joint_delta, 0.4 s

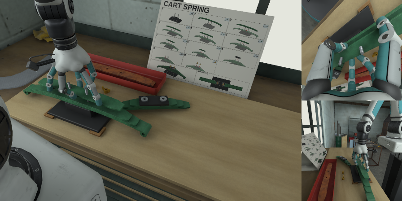R joints -34 24 125 -5 31 30, 411 229 111, 2 -4 -100, 99 15 1, 33, tips 0 -30 146, 90 -31 144, 13 18 146, -12 18 146, -91 -31 144. Torso joints 766. Base. Camera 62 -237 546, 65 38 -66, 52 -85 2

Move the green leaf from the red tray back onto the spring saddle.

R500516499499485502485t500520490i499502501m502484494r500483492l502502501 B500500500
